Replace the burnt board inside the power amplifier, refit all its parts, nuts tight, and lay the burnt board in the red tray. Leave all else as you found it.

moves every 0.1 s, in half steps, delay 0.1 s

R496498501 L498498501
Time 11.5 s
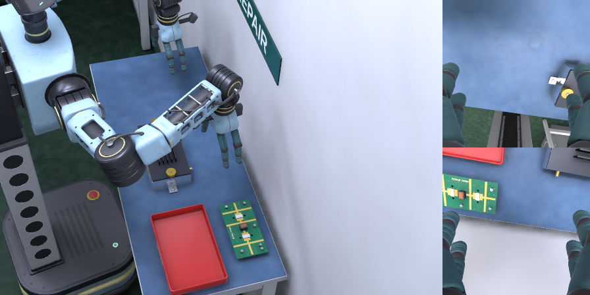C550 R507831536500600500456500590112t519434631i519566631m481566631r481434631e449791489 L469839629500600500543500410112t519566631i519434631m481434631r481566631e421796687

B497497498
B491489493
B481479486
R496500491 L494498490 B472469480
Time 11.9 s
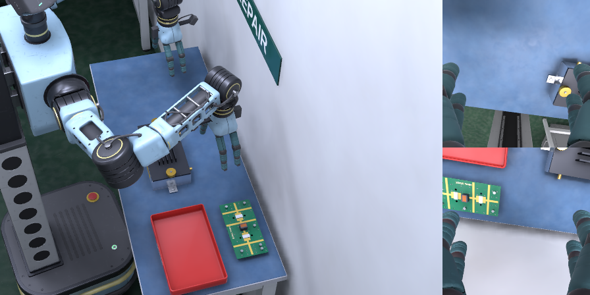C550 R506831532500600499458500591112t519434631i519566631m481566631r481434631e448791486 L469840626500600500542500409112t519566631i519434631m481434631r481566631e421796684

B464461475
B459456472
B457454470
B458455469
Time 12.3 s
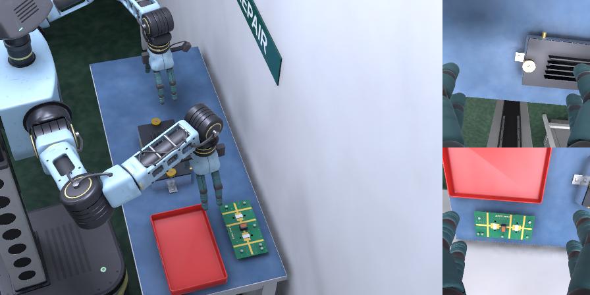C550 R494831499500600500465500594112t519434631i519566631m481566631r481434631e434792461 L464839595500600500535500406112t519566631i519434631m481434631r481566631e421796661

B460457471
B465462475
B472469480
B481479486
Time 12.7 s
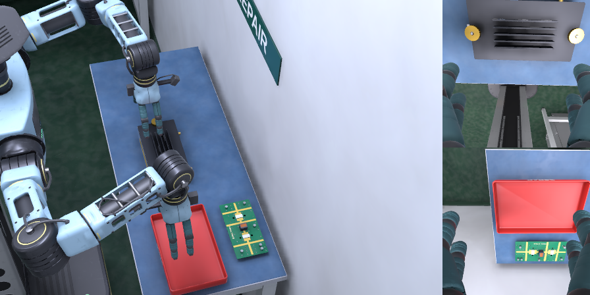C550 R479831467500600500472500596112t519434631i519566631m481566631r481434631e415791433 L457839565500600501528501404112t519566631i519434631m481434631r481566631e419797634

B490490493
hold
hold
hold
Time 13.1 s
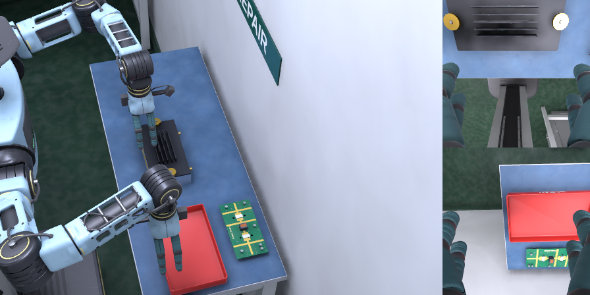C550 R475831461500600500474500597112t519434631i519566631m481566631r481434631e409790425 L455840559500600500526500403112t519566631i519434631m481434631r481566631e418797625

hold
hold
hold
hold
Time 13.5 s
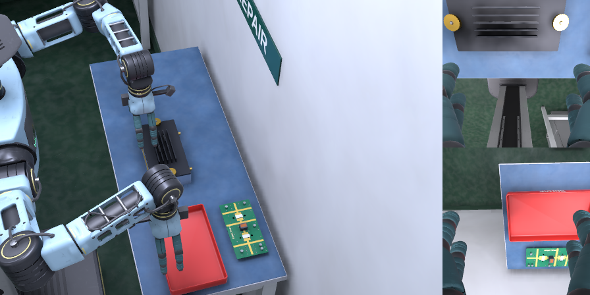C550 R475831460500600500474500597112t519434631i519566631m481566631r481434631e409791425 L455839558500600500526500403112t519566631i519434631m481434631r481566631e418796625

hold
hold
hold
L498500501
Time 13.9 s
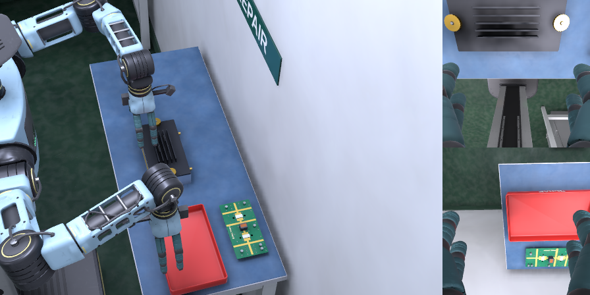C550 R475831461500600500474500597112t519434631i519566631m481566631r481434631e409791425 L455840559500600500526500403112t519566631i519434631m481434631r481566631e418796625

L499502506
L501504513498502500500
L502508519496502499500
L505510524495502497500
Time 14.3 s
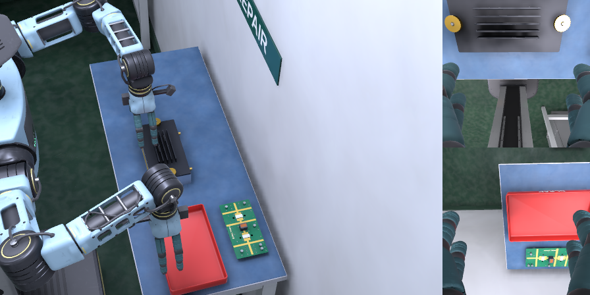C550 R475831461500600500474500597112t519434631i519566631m481566631r481434631e409791425 L455840559500600500526500403112t519566631i519434631m481434631r481566631e418797625

L505514530493504496500t500494500i500506500m500506500r500494500
L508516537493504496500t500488500i500512500m500512500r500488500
L510520544491506496500t500488500i500512500m500512500r500488500
L513524550491506496500t500489500i500511500m500511500r500489500
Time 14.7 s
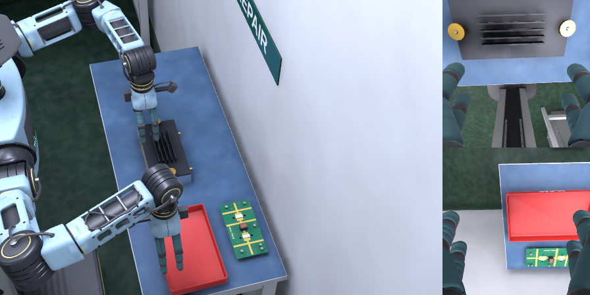C550 R475831461500600500474500597112t519434631i519566631m481566631r481434631e409791425 L457843564502600496523496403099t519557631i519442631m481442631r481558631e416799630

L514528555489506495500t500489500i500511500m500511500r500489500
L515530557489506495500t500489500i500511500m500511500r500489500
L515532559489508495500t500489500i500511500m500511500r500489500
L515532559487508495500t500489500i500511500m500511500r500489500
